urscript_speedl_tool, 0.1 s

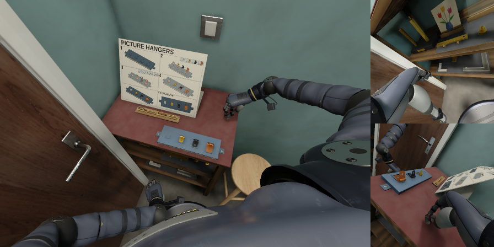R 205 630 448, -21 97 -10, -98 -21 3, 0, tips 15 43 124, 17 53 125, 6 45 64, -10 42 56, -22 42 51. L -130 894 138, 0 100 0, 37 0 -93, 96, tips 15 12 123, 21 -106 124, 4 -106 125, -13 -107 122, -28 -104 102. Base. Head -21 57. Camera 1535, 0 84 54, 100 0 0

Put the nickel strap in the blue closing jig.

speedl(in_tool([0.033, 0.073, -0.017, 0.33, -0.06, 0.67]), a=5) # right
rq_move(255) # right
set_thumb([0.000, 0.000, 0.000]) # right
set_index([0.000, 0.000, 0.000]) # right
set_middle([0.000, 0.000, 0.000]) # right
set_ring([0.000, 0.000, 0.000]) # right
set_little([0.000, 0.000, 0.000]) # right
speedl(in_tool([0.000, 0.000, 0.000, 0.00, 0.00, 0.00]), a=5) # left
rq_move(0) # left
set_thumb([0.000, 0.000, 0.000]) # left
set_index([0.000, 0.000, 0.000]) # left
set_middle([0.000, 0.000, 0.000]) # left
set_ring([0.000, 0.000, 0.000]) # left
set_little([0.000, 0.000, 0.000]) # left
set_base([0.000, 0.000, 0.00])
set_head([0.00, 0.00])
